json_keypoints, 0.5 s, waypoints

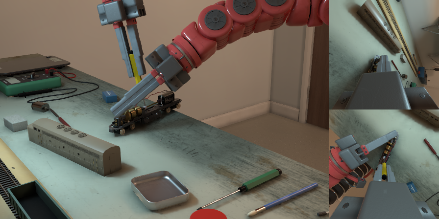R 580 -238 952, -9 22 -97, 59 -78 -23, 10. L 653 -186 899, 79 -22 -57, 44 -45 78, 0. Camera 991 447 1140, -54 -78 -32, -82 58 -3
{"right": {"points": [590.9, -264.0, 1068.7, 571.1, -226.3, 955.6, 588.6, -249.4, 948.7]}, "left": {"points": [558.3, -158.9, 967.6, 657.5, -190.4, 907.0, 648.8, -181.4, 891.4]}}

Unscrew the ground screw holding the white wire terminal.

{"right": {"points": [592.0, -263.7, 1067.0, 572.3, -230.8, 952.8, 588.0, -243.3, 948.3]}, "left": {"points": [558.7, -158.9, 966.5, 657.7, -190.2, 905.6, 649.0, -181.2, 890.0]}}
